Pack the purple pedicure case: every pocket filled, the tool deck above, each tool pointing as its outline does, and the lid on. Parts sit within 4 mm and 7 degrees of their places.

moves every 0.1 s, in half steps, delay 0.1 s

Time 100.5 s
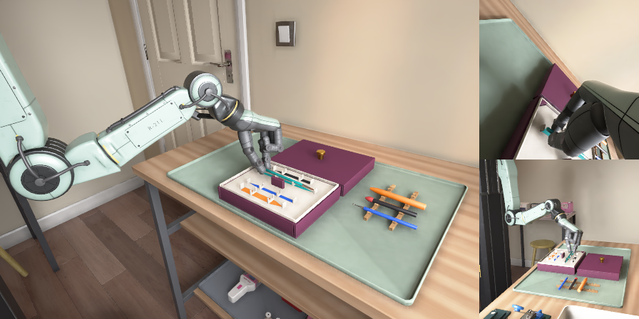C526 R511589418521596484578493562000t520539649i523560650m508554578r487551569e403560372

Rt500495499i498514502m500499503r500499503
Rt500496500i498512501m500499506r500499506
Rt500499500i499509501m500499509r500499507
Rt500502500i499507500r500499506
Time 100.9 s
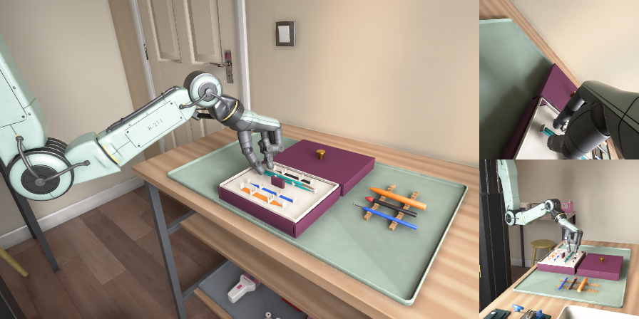C526 R511589418521596484578493562007t519535649i521569652m508553582r487550573e403560372

Rt500504500i499507500m500500505r500499505
Ri499507500r500499503
Rt500503500i499508499
Rt500503500i499510499
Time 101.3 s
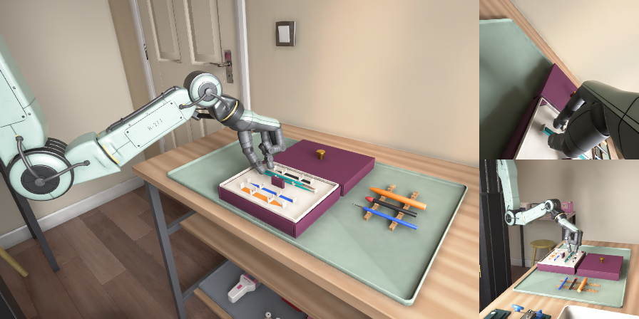C526 R511589418521596484578493562004t519538649i521570652m508553589r487549579e403560372

Ri499510498
Ri500506497
Ri500504498
Ri500502500
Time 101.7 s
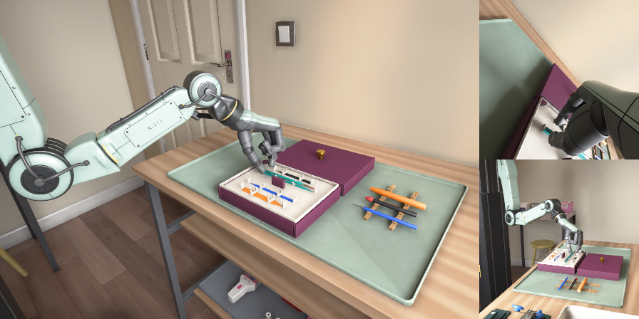C526 R511589418521596484578493562004t520541649i521576648m508553589r487548579e403560372

Ri500499501m499500501
Ri500498501
Ri500499502
Ri499499502
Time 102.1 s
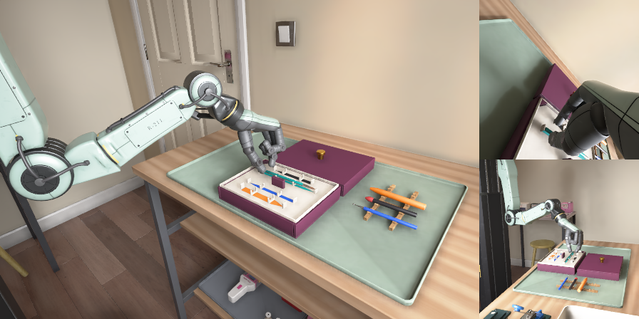C526 R511589418521596484578493562004t520541649i521575649m508553590r487548579e403560372

Ri499499501
R500498500
R500486500
R504470498502500499500i500499500
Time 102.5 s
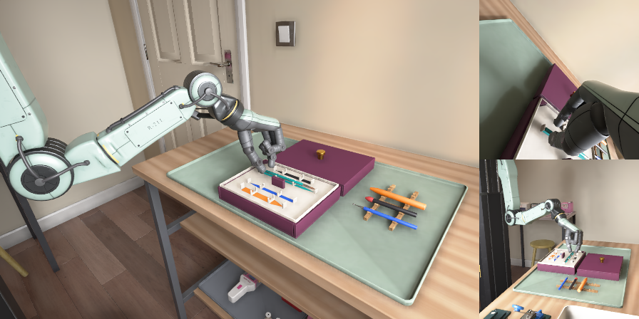C526 R511589418521596484578493562003t520541649i521573650m507553590r487548579e403560372

R521460488507500497500
R541460474513498494500
R568470457518496491500
R589486445523494489500
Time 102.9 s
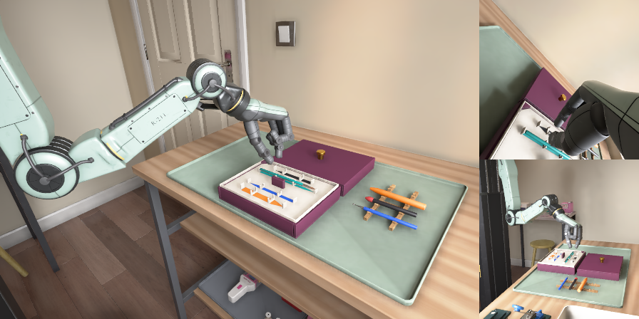C526 R516581416524596489578488562003t520541649i521572650m507553590r487548579e406559372

R600494439521494488500
R601498439516496488500
R603500442507498492500
R604502444494498496500
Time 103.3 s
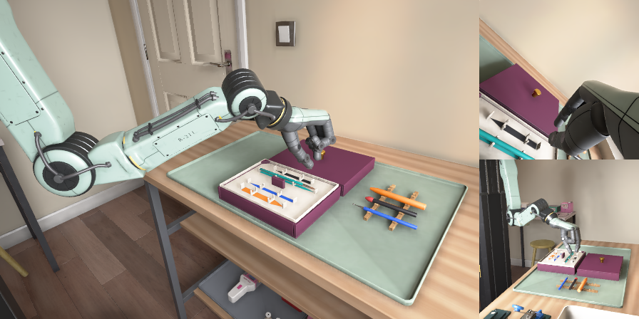C526 R540579402532595506573471562002t520541649i521572650m507553590r487548579e418557370

R608500447482500500500
R605502450475502503500
R595506457472502507500
R580512464474502506500
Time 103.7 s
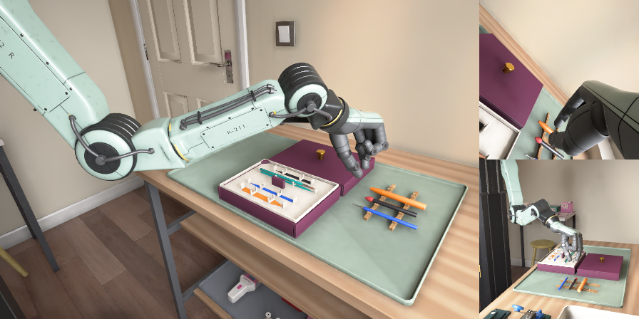C526 R563580390531595493573481565002t520541649i521572650m507553590r487548579e440549369

R559518474479502503500
R539526484486502502500
R521528492
R506524499496500500500
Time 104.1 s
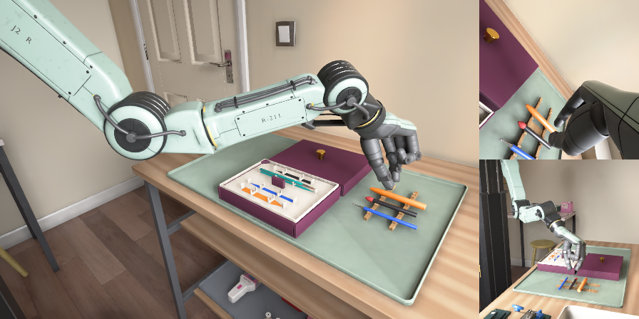C526 R575584384527594481574492566002t520541649i521572650m507553590r487548579e454541369

R499514503
hold
hold
hold
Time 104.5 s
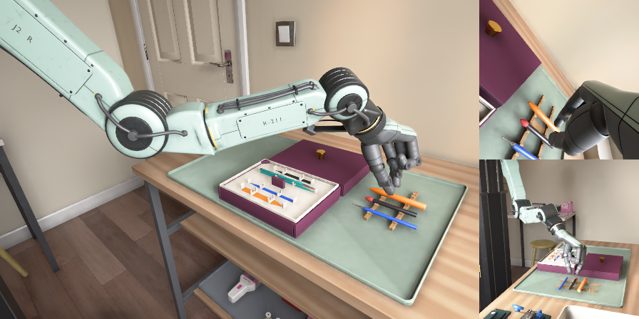C526 R576587384527594479574493566002t520541649i521572650m507553590r487548579e455540369

R500510500t500499500i500501500
R500520500t500496500i500503500
R500534500
R500544500
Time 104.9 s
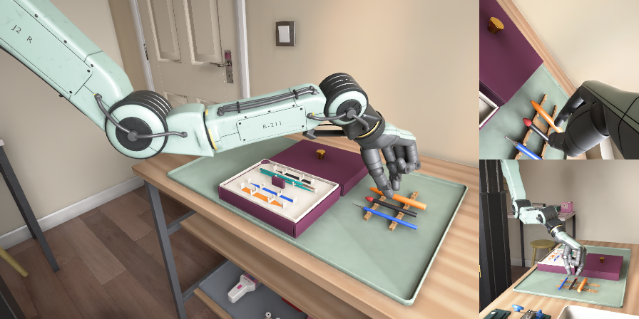C526 R576590384527594479574493566005t519538649i521573650m507553590r487548579e455540369

R500542500
R500530500
R500520500
R500512500
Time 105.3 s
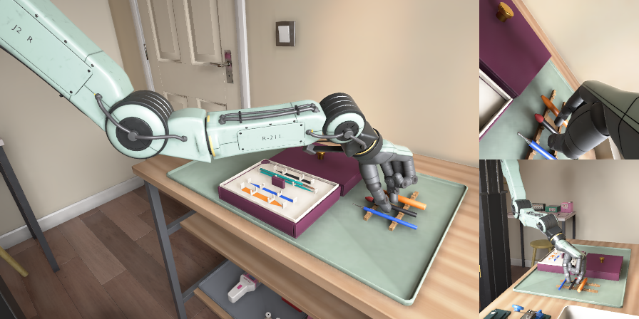C526 R576598384527594479574493566008t519537649i521574650m507553590r487548579e455540369

hold
hold
Rt500504500i500499500
Rt500507500i500495500
hold
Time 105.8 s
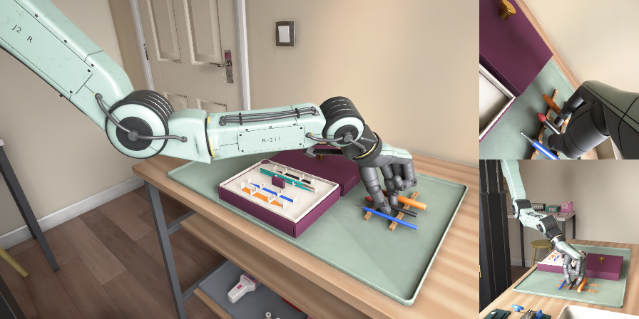C526 R576599384527594479574493566007t519537649i521574650m507553590r487548579e455540369

Rt500506500i500495500
Rt500505500i501495500
Rt500502499i500498499
Rt501506498i501495498m501500498r500500499
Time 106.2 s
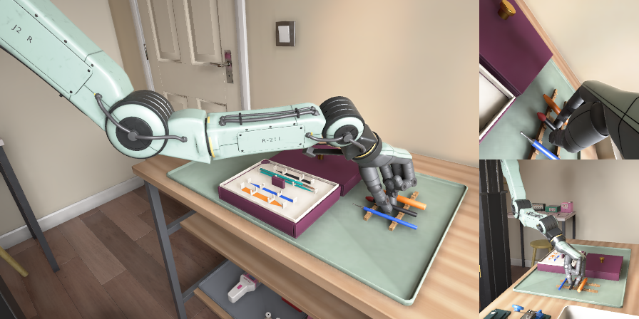C526 R576599384527594479574493566000t519543649i521570651m507553590r487548579e455540369

Rt501507497i501494497m501499496r500500496
Ri501493498
Rm500500496r500500496
Rm500500496r500500497
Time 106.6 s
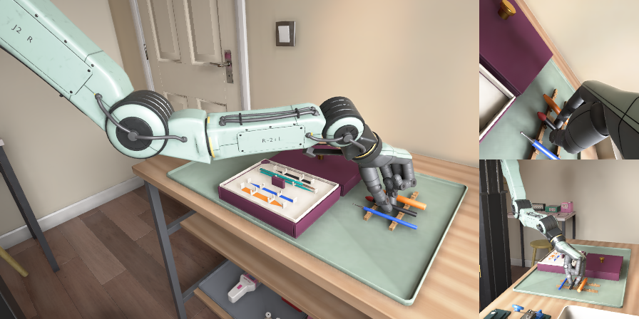C526 R576599384527594479574493566000t520544649i522569650m508552587r487548576e455540369

Rm500500496r500500497
Rm500500496r500501497
R500498500
R500484500m500500497r500501498
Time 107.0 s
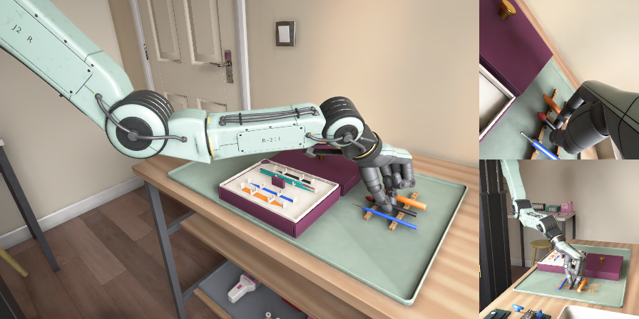C526 R576599384527594479574493566000t520544648i522569650m508552582r487549572e455540369

R498464501
R496442500m500501498r500501498
R489430505502500499500
R465432519508498498500
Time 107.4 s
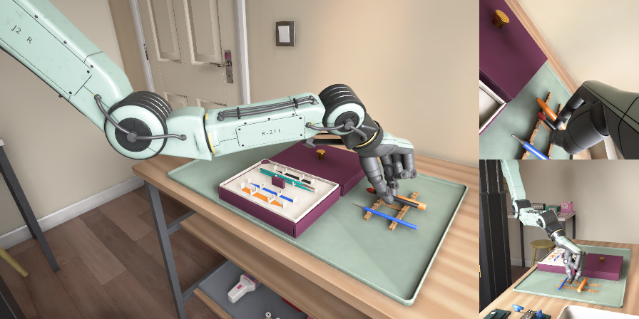C526 R575592384528594479574493566000t520544648i522569650m508553579r487550570e454541369

R438442534513498498500
R417458544513498498500
R400476556512496501500
R391490565503498505500
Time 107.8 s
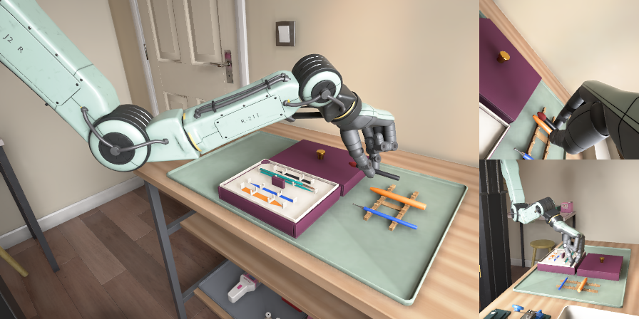C526 R563578390530595487573486567000t520544648i522569650m508554578r487551569e444547370

R391498569492500511500
R398504566482502513500
R411510560476504514500
R430518549477502513500
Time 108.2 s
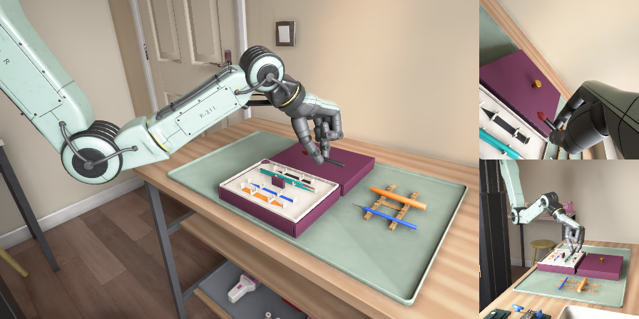C526 R539577404525595482574493567000t520544648i522569650m508554578r487551569e428554375

R448526536483502510500
R468530522488502508500
R485528511
R497520504
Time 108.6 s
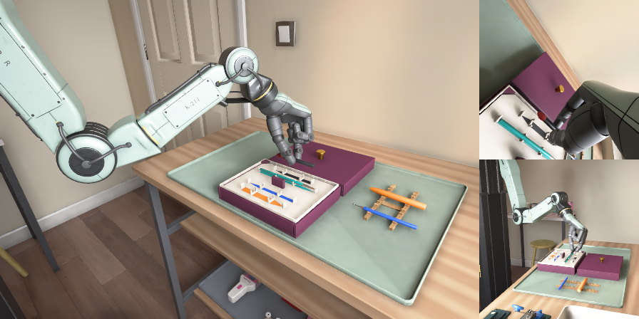C526 R527582412518593469575508566000t520544648i522569650m508554578r487551569e422556378

hold
R500500500
hold
hold
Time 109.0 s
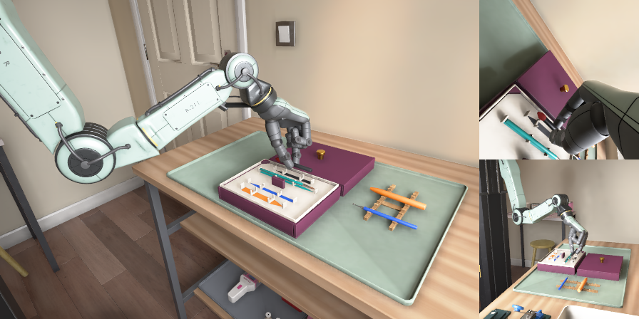C526 R527585412517593468575508566000t520544648i522569650m508554578r487551569e422556378

R500506500
R500514500499498503500
R500520500
R500522500
R500520500
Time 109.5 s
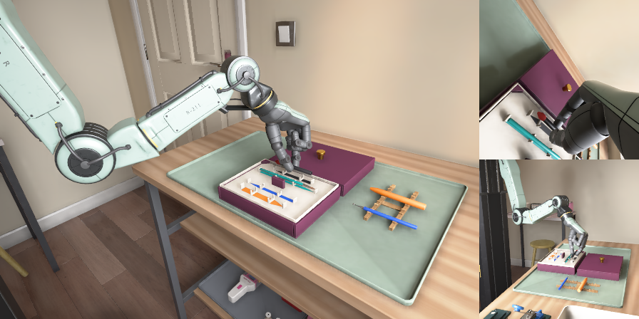C526 R527587412516593468574510566000t520544648i522569650m508554578r487551569e422556378

R500510500
hold
R500502500
R500502500
